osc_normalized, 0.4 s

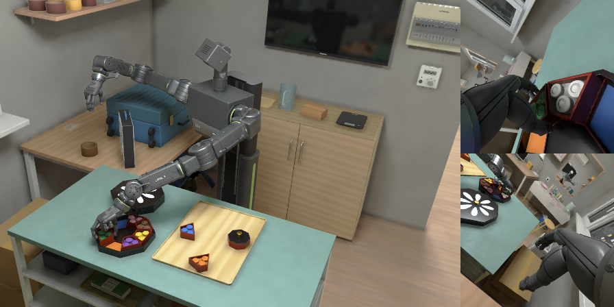R 452 -401 301, 0 0 -100, 91 42 0, 70, tips 13 -2 105, 20 80 105, 5 81 106, -8 34 55, -18 33 50. L 762 123 36, 22 15 -97, -92 36 -15, 57, tips 12 -4 105, 20 -73 105, 5 -73 105, -8 -36 47, -19 -35 43. Base. Camera 1449 1347 1143, -65 -59 -48, -69 72 6

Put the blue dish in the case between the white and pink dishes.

[0.000, 0.000, 0.000, 0.000, 0.000, 0.000, -0.73, 0.000, 0.000, 0.000, 0.000, 0.000, 0.000, 0.000, 0.000, 0.000, 0.000, 0.000, 0.000, 0.000, 0.000, 0.000, -0.193, 0.137, 0.252, -0.064, 0.096, -0.072, -0.62, 0.006, 0.009, 0.000, 0.000, -0.016, 0.000, 0.000, -0.017, 0.000, 0.001, 0.007, 0.031, 0.001, 0.010, 0.027, 0.000, 0.000, 0.000]
